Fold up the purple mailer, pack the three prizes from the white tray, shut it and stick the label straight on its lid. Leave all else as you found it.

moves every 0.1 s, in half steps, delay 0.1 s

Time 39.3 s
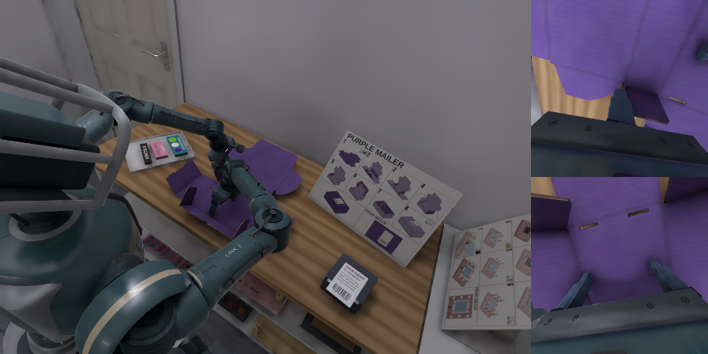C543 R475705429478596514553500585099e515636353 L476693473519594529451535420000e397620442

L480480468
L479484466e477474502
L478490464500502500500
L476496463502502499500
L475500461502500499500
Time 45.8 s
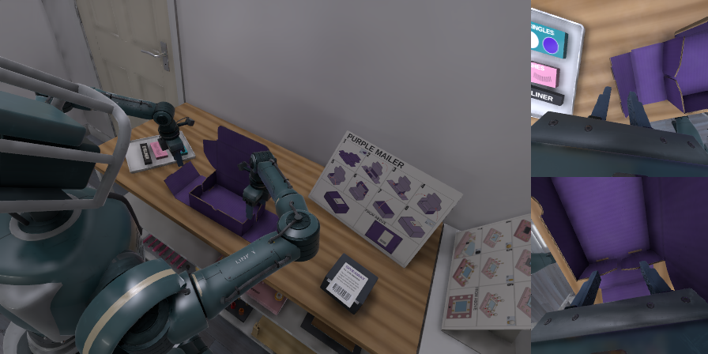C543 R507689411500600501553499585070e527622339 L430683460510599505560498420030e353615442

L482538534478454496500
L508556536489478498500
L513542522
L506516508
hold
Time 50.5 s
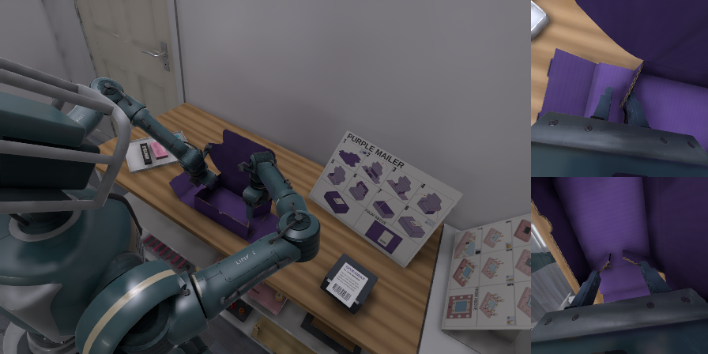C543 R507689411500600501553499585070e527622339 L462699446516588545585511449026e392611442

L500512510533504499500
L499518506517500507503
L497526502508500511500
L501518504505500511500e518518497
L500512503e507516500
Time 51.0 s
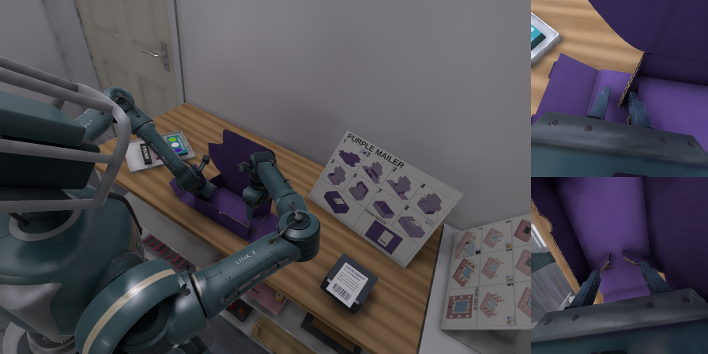C543 R507689411501600501553499585070e527621339 L461702448516576563584524450033e397617442

hold
hold
hold
L505474489
L506440474
L506420467501506502500
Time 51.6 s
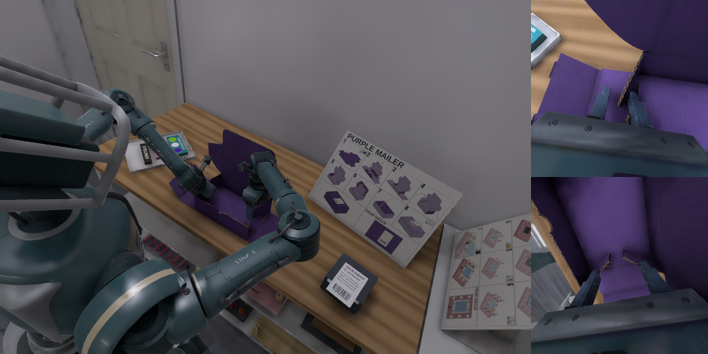C543 R507689411501600501553499585070e527621339 L461700446514577562583525450033e398618442

L501424467499512506500e487446492
L500450478495520511500
L504476488490532517537
L503490493484548523500
L501494492479564529500
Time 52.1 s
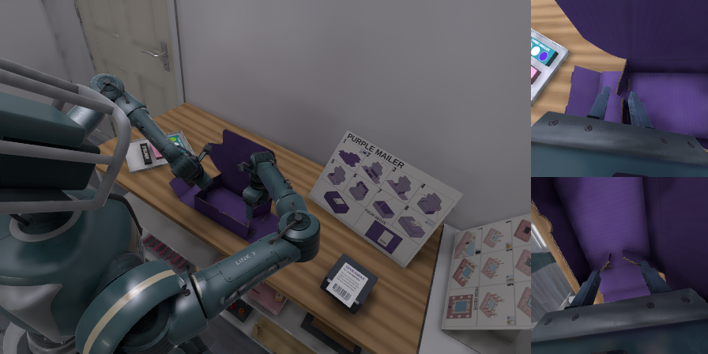C543 R507689411500600501553499585070e527622339 L462684439518580557572529437038e393607441

L501494492477572533500
L503496493477574533500e470488502
L503498493477576533500
L500502493477574533500
L498502494477572533500
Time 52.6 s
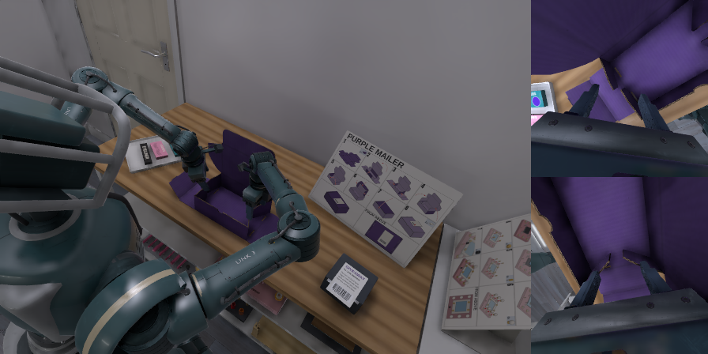C543 R507689411500600501553499585070e527621339 L462682437520595526510524403070e384604442

L498504497480568531500
L497506500484556526500
L500512503488542518500
L504528509492526510500e522514500
L508546514496512505500
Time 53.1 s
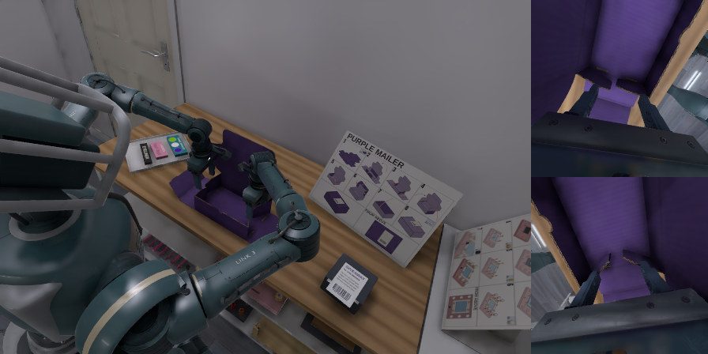C543 R507689411500600501553499585070e527621339 L461683436503600502453503412070e388609443

L507550510500504503500
L502544503
L501534502
hold
L500532503502500499500
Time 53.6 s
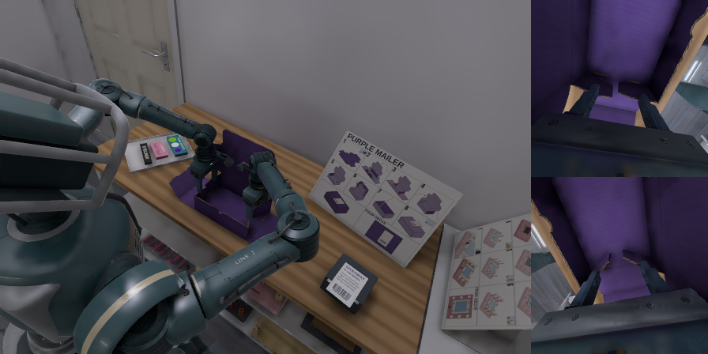C543 R507689411501600501553499585070e527622339 L462690437500600499448499415070e392612443

hold
hold
L501514502
L501498502
L500490503503492498500
L498486504502486499500
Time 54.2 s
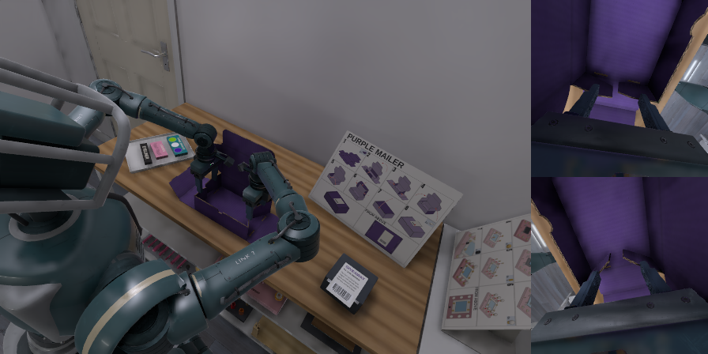C543 R507689411500600501553499585070e527622339 L462689437499600499448499415070e392612443

L496492505502484499500
L495500506502484499500
L496512505500490500500e497496500
L500520503
L503518500
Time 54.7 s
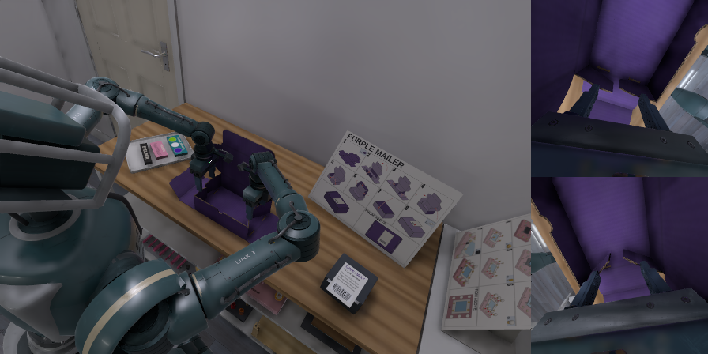C543 R507689411500600501553499585070e527622339 L461689438500600500459500409070e390611443

L503512500
L504514499500506500500
L506514498500510500500
L508514497502512499500
L508518497502512499500
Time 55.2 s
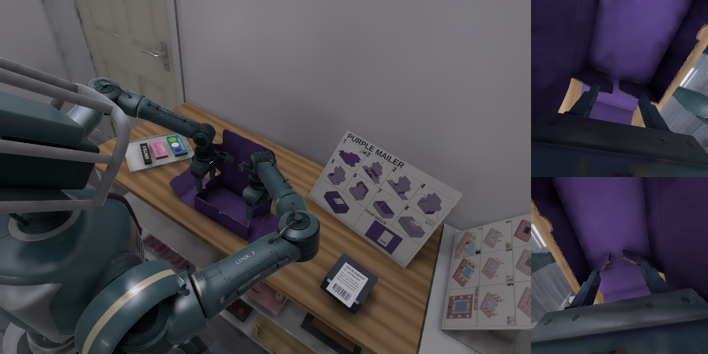C543 R507689411500600501553499585070e527622339 L461690438499600500456499410070e391612443

L506524498
L504532499
hold
L504532499
hold
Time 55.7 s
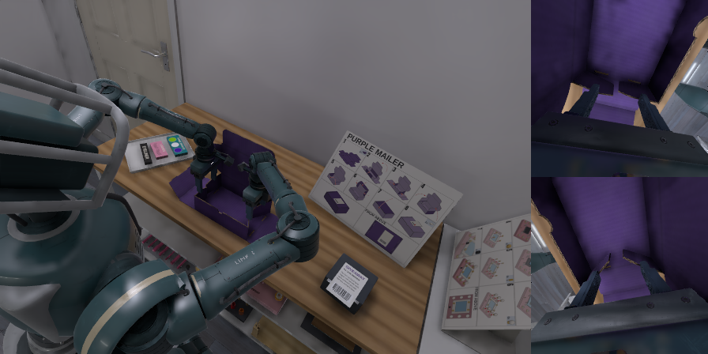C543 R507689411501600501553499585070e527622339 L462690437499600499451499413070e392612443

hold
L502532499500494497500
R498512497498500501460 L500532500500488497500
R491484472498504501500
R491458448500514503500
R530458442500548507500e533470435 L500532500
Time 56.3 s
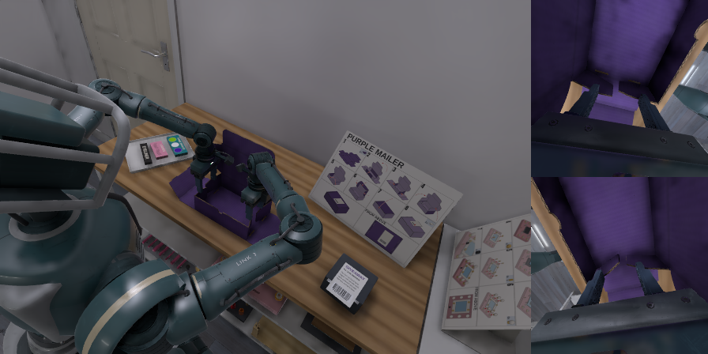C543 R505687407500600500555500583051e528621337 L462690438499600499453499412070e391612443

R571480445498582511500e534486427
R591496449496598512500e532500424
R592500450495600513500e526502426
R593502452496598515500e521502429
R594502453496598512500
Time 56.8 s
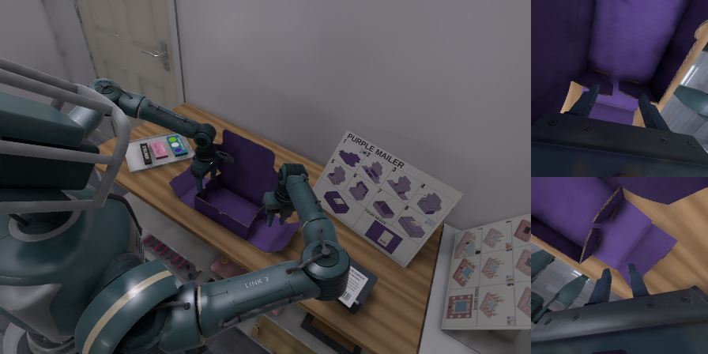C543 R525682392490600502598509519030e536617318 L462690438500600499454499411070e391612443

R596508460496596512500
R591520470496588512500
R572546501497558507500
R548572530498526501500
R523588533e494536543
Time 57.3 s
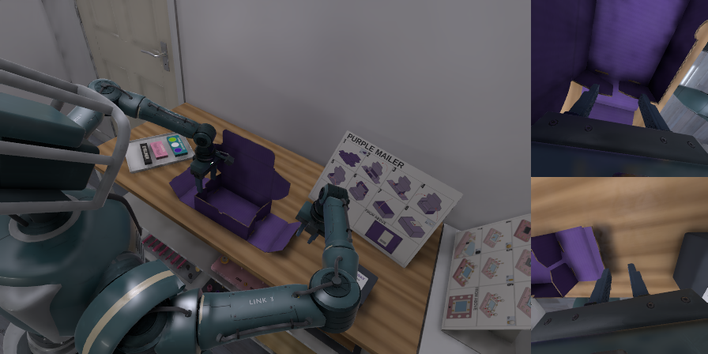C543 R547688386485598509585518450030e539622307 L462690438500600499454499411070e391612443

R507588517e495530528
R499556506e495522513
R500520503500500500500e500508503
R502504503
hold
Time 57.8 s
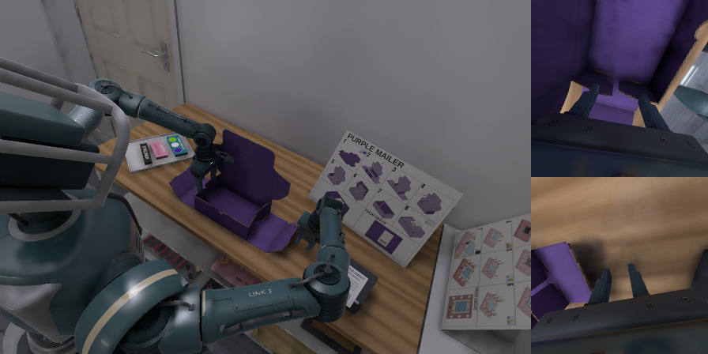C543 R549702389485598509584518449030e538628313 L462690438500600499454499411070e391612443

L500530500
L500516500
L500500500
L500494500
L500494500
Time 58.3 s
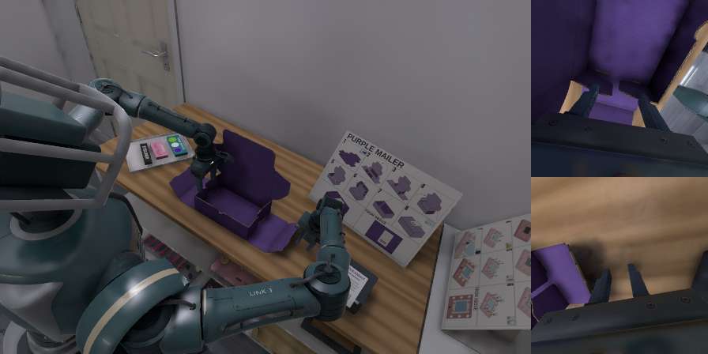C543 R549703389485598509584518449030e538629313 L462689438500600499455499411070e391612443

L502498499502504499500
L506502498502514499500
L507504495500520500500
L507506495500518500500e510500498
R497506502 L503516498500512500500e509504499
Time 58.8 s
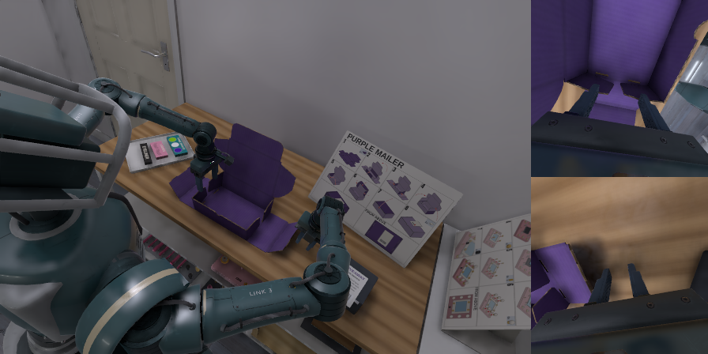C543 R549702389485598509584518449030e538628313 L463688437500600500446500416070e391612443

R493510507 L502526499e507508500
R485510513 L500536500
R477506516 L497544500
R470502521
R466500524 L493544497
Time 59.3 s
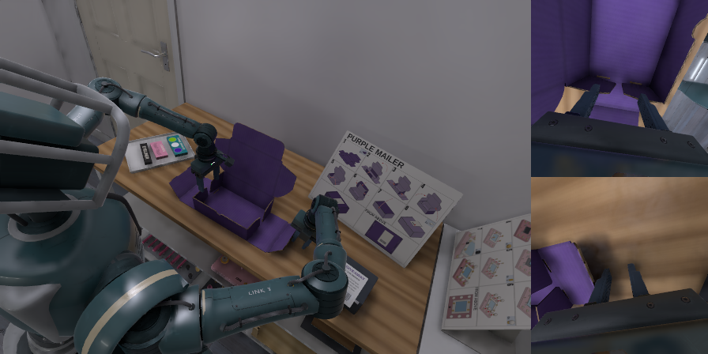C543 R544703392485598510584518449030e538629316 L464688437502600502444503417068e392611442

R467498526
R472500522
R478502518
R485502513
hold
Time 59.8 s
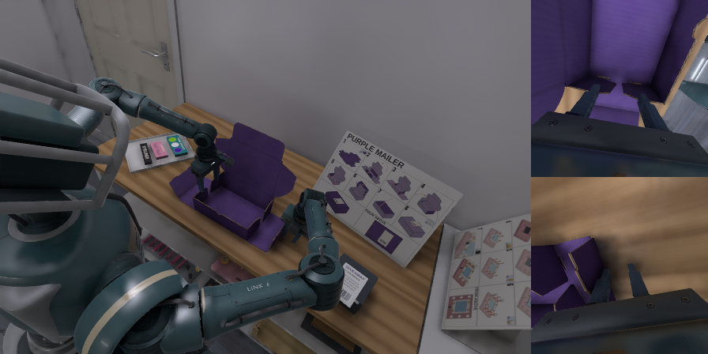C543 R537703396485598510584518449030e537629319 L464688437502600502444503417068e392611442

hold
R501504504
hold
L493542497493500505495
L493540497
L493536497493502505488
L494532499493500505500
